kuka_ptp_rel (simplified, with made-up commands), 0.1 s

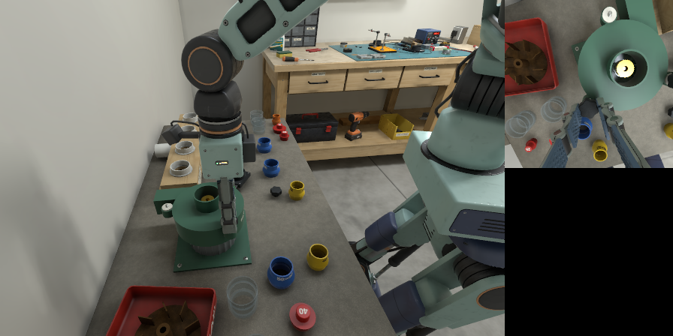R joints -57 39 -43 101 33 53 163, 480 211 147, 0 0 -100, 28 -96 0, 29. Torso joints 376. Base. Camera 356 551 505, 18 -80 -57, -98 -21 -2

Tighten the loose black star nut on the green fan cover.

PTP_REL {A1 0.20, A2 0.01, A3 0.10, A4 -0.07, A5 0.16, A6 0.17, A7 -0.09}
GRIP(40.2)
